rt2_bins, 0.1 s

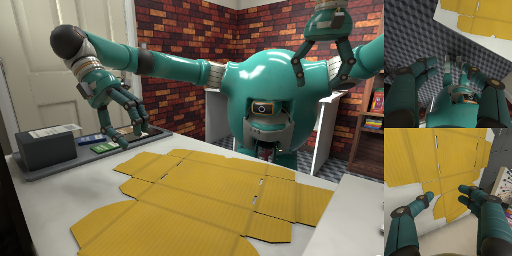R 663 -254 111, 4 61 -79, 7 79 61, 47, tips 0 -36 146, 12 28 147, -12 28 147. L 425 112 208, 0 0 -100, 0 -100 0, 49, tips 0 37 146, 12 -29 147, -12 -29 147. Base. Camera 1006 20 252, -89 -35 -30, -37 93 -2

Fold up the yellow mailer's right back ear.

0 130 124 110 128 128 128 174 128 123 128 128 128 128 128 128 128 128 128 128 128 128 128 170 128 133 127 128 128 127 128 128 127 128 128 128
